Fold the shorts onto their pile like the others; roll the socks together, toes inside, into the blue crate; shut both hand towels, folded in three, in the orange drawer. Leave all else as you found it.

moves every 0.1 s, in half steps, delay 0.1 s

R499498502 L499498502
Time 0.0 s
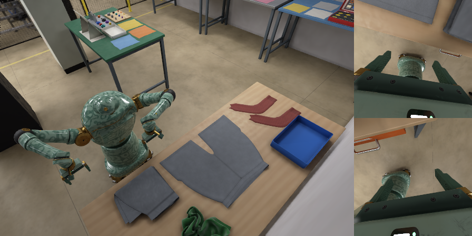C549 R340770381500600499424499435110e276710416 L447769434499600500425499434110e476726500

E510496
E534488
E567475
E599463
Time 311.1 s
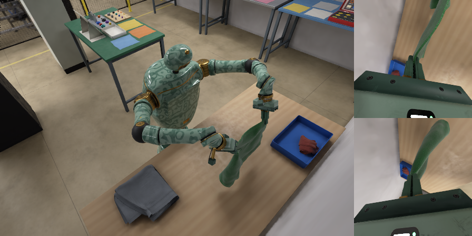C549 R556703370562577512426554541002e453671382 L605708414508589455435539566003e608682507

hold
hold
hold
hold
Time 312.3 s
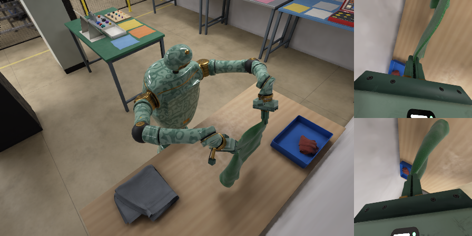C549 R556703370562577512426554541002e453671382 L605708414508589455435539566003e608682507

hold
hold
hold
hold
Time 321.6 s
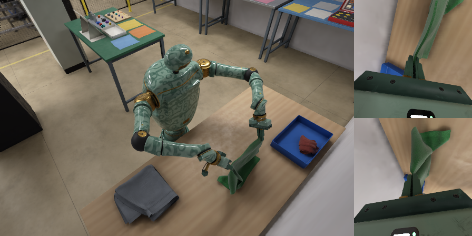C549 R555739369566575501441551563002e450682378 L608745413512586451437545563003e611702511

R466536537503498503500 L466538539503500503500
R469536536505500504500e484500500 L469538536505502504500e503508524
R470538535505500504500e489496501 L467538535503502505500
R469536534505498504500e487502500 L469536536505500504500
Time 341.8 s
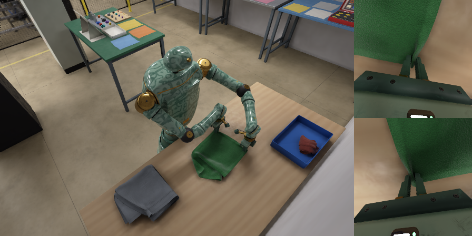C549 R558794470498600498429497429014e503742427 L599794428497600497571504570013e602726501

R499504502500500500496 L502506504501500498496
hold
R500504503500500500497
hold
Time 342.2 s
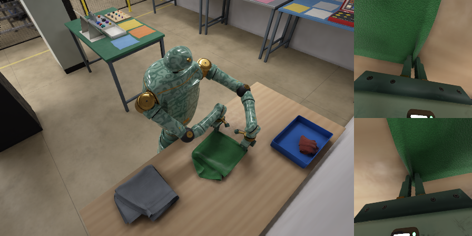C549 R558794470498600497429496429007e503742427 L599794428498600497571504570010e602726501

L502506504503500500497
hold
R500504500503500500497
hold
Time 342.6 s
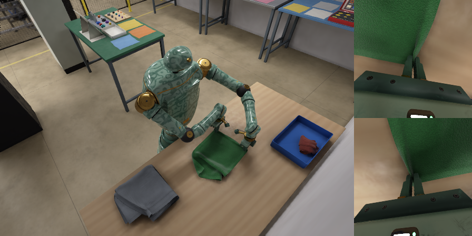C549 R558794470498600497430496429005e503742427 L599794428497600497571504570006e602726501

hold
hold
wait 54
R498494499 L500496500501498498500
R495480496 L498482499
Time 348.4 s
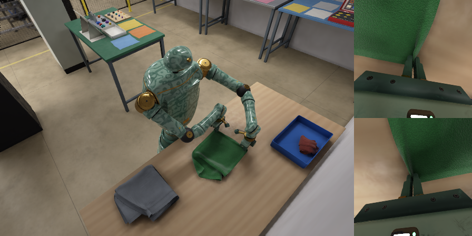C549 R558794470498600498429497429005e502742427 L599794428497600497571504571006e602726501

R491464492501498498500e497490482 L494464498503498497490
R487450491503496497500e498484475 L491450495503498497500
R485438487501496498500e502472467 L491440492504496498500
R482434484501494498500 L492434491503494500500
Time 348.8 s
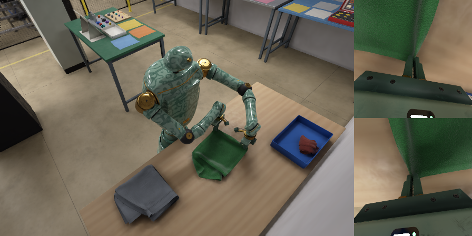C549 R556785468500600499431499428005e502740423 L598785427499600499570501572004e603723500

R479434479500490500500 L494432492500488500500
R475434476500484503500 L492434493500484500500
R475436471499482504500 L492436493500482500500
R475438465497482503500e495450459 L492438491499482502500
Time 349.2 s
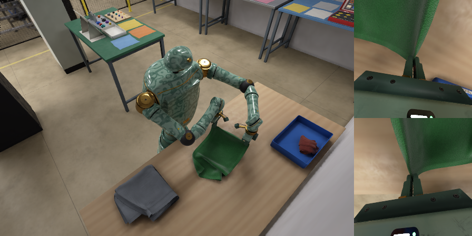C549 R551771463500600499438500422005e502731414 L597771425499600499563501578004e604715498

R473438461497482503500e490452460 L492438491497482500500
R471438460497482503500e487450460 L494440492497482500500
R471440457497482503500e484448460 L495440493499480502500
R472442455497480503500e481448460 L495440493497480503500
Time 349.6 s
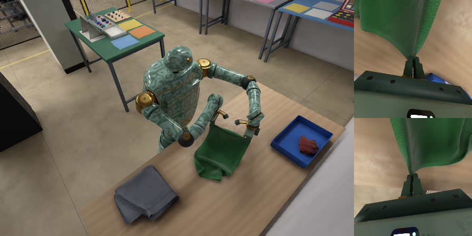C549 R545758455499600497448498414005e500720405 L595758423499600497552503586004e605707497

R475440455497480503500e480448465 L497440495497482503500
R475440458497482503500 L497442497499482502500
R478440458495480503500e478434471 L498440499497478500500
R481442457493476502500e477428472 L498440499493476499500
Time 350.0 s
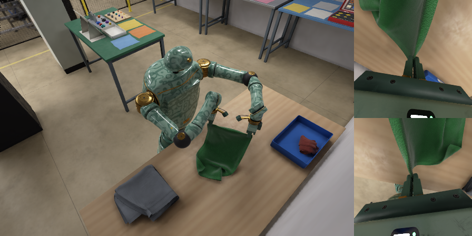C549 R540745446499600495461495408005e495709397 L595745422498600495539505592004e605699496

R484442454493474502500e472426474 L500442500492474501500
R485442450492474503500e470434477 L499444502492474501500
R487442447490474502500e466434481 L499442502492474501500
R489442446490474502500e463434484 L497440503492474501500
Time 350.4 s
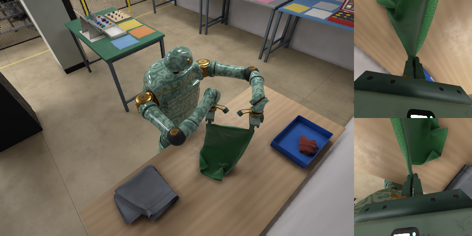C549 R537732435499599490479490403005e489694391 L595733422499599489521511597004e606691498

R490442444492474501500e461436487 L497442503492472501500
R493442444492474501500e459442489 L497444503492472501500
R497444442492474501500e460446492 L497444500492474501500
R500444445490474502500e466452497 L499442502492474501500e498480506
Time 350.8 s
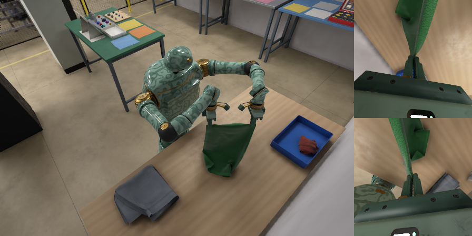C549 R535720423502599484499484401005e481681388 L594720423502599483501517599004e606683501

R503444447490474502500e469458500 L499444502492474501500e495462512
R505444449492474501500e473464501 L500446500492474501500
R509446450490474499500e477470502 L500446500490474499500
R513446451489474498500e482474503 L501446498490474499500
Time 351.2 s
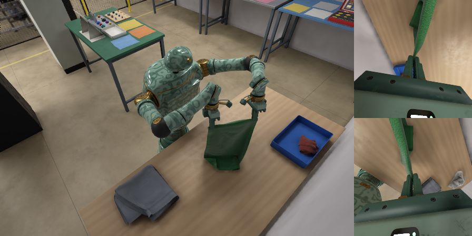C549 R536708411505597478518478404005e474672387 L594708423505597477482523596004e605675503

R518448452487476497500e490486502 L504448498490474497500
R522448450487476494500e489488501 L505448494487476494500
R523450449487476494500e490488502 L507448492487476491500
R524448447485478493500 L508448491487476491500
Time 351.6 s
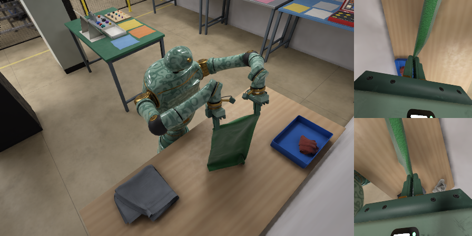C549 R540697400513595471534469411005e471667388 L595697422513595471466532588004e603668505

R527448447485478493500 L508450488485478493500
R531450448485476493500 L509450487485478493500
R536452446485476493500e516514500 L512450486485476493500
R537452447487478491500e520508504 L512452486487476494500
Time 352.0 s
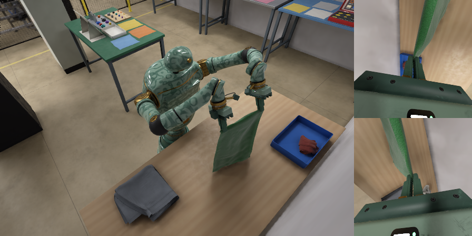C549 R546686388523591465547458422005e472668388 L597686419523591465454542578004e600662505

R535456453487480491500 L510456488488480492500
R532464459488482492500 L509464489490482494500
R526472470491486495500 L508470491491486495500
R520480480493490496500 L505480494493490496500
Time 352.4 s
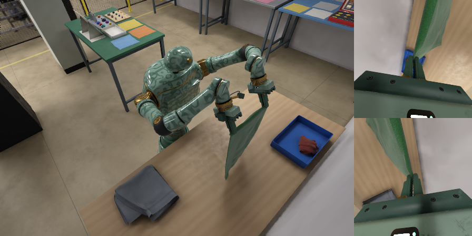C549 R553678378532587462555450433005e476670389 L599678416532586462445550566004e596657504

R509490492 L501488498
R503496500
hold
hold
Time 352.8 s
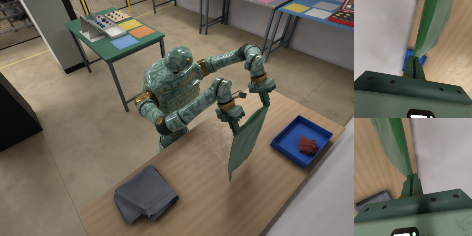C549 R555676376535585461556448436005e479671390 L600676415535585461444553564004e595656503

hold
hold
hold
E500491
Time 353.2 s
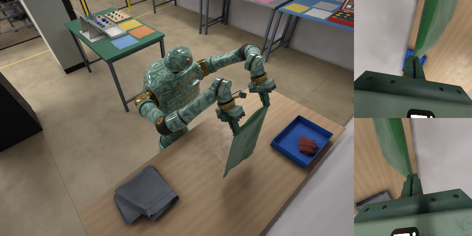C549 R555676376535585461556448436005e479671390 L600676415535585461444552564004e595656503

E500470
E500449
E500443
E500457
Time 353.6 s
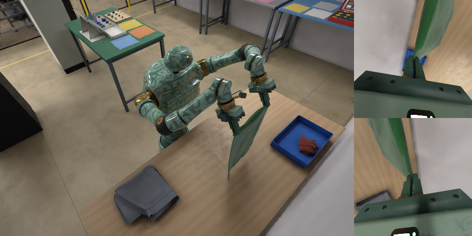C549 R555676376535585461556448436005e479671390 L600676415535585461444552564004e595656503

hold
hold
hold
hold
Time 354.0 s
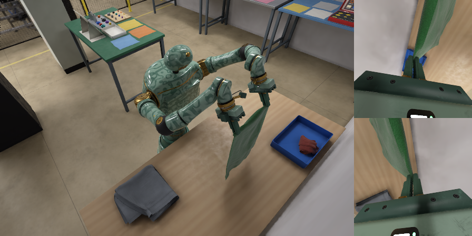C549 R555676376535585461556448436005e479671390 L600676415535585461444552564004e595656503

hold
hold
hold
hold
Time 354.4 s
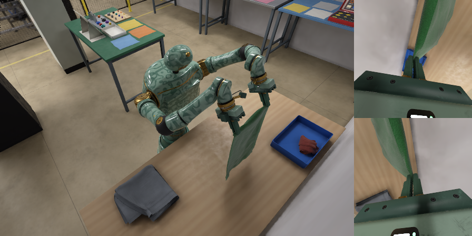C549 R555676376535585461556448436005e479671390 L600676415535585461444552564004e595656503

hold
hold
hold
hold
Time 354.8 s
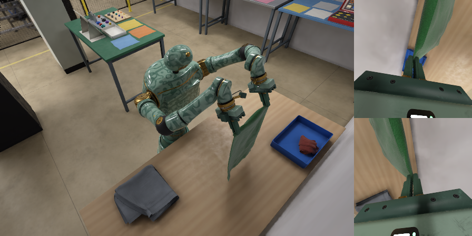C549 R555676376535585461556448436005e479671390 L600676415535585461444552564004e595656503

hold
hold
hold
hold
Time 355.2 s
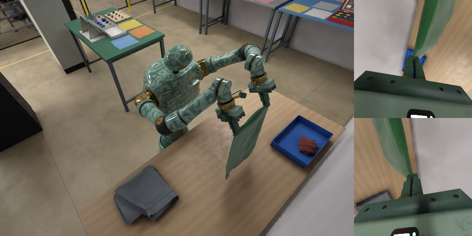C549 R555676376535585461556448436005e479671390 L600676415535585461444552564004e595656503

hold
hold
hold
hold
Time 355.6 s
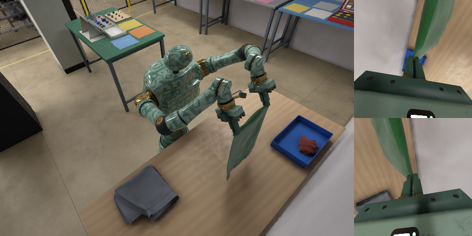C549 R555676376535585461556448436005e479671390 L600676415535585461444552564004e595656503

hold
hold
hold
hold
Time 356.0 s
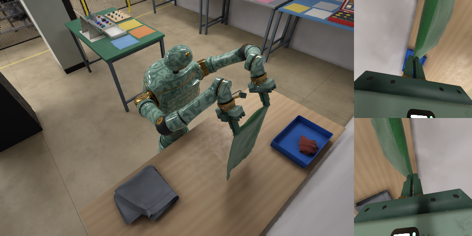C549 R555676376535585461556448436005e479671390 L600676415535585461444552564004e595656503

hold
hold
hold
hold
hold
